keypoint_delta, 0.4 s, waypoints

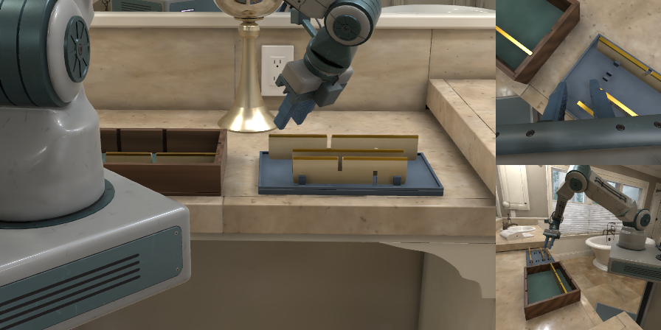R 69 344 1185, -36 82 45, 77 -2 64, 29. Base. Camera 463, 0 34 94, 100 0 0

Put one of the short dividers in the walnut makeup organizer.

R569501520479500433442501460 B500500500
